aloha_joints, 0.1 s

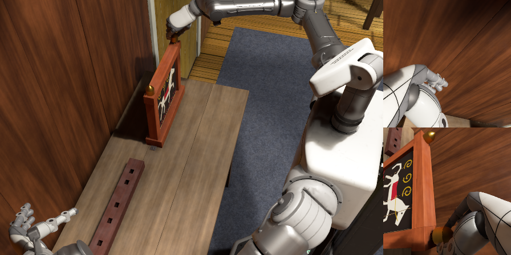R joints 48 80 -43 102 81 -44 -30, 717 -443 327, 41 -23 -88, 57 82 6, 13, tips 15 30 134, 16 69 135, 7 48 67, -11 46 60. L joints 31 52 27 104 86 -94 71, 619 435 488, 12 -91 -40, -92 -25 29, 104, tips 9 10 133, 25 -112 135, 7 -113 135, -11 -113 131. Torso joints 798. Base. Camera 155 692 1305, 25 -58 -78, -92 -39 0
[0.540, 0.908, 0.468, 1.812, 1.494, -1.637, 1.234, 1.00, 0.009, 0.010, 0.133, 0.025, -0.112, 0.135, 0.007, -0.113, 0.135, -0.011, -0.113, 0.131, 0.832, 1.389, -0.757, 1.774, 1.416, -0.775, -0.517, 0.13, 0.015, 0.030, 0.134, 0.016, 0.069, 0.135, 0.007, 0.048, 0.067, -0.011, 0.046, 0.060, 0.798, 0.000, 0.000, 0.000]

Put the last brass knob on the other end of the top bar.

[0.541, 0.908, 0.467, 1.812, 1.493, -1.636, 1.234, 1.00, 0.009, 0.010, 0.133, 0.025, -0.112, 0.135, 0.007, -0.113, 0.135, -0.011, -0.113, 0.131, 0.825, 1.383, -0.760, 1.772, 1.408, -0.768, -0.517, 0.00, 0.015, 0.055, 0.126, 0.020, 0.046, 0.126, 0.007, 0.048, 0.067, -0.011, 0.046, 0.060, 0.798, 0.000, 0.000, 0.000]
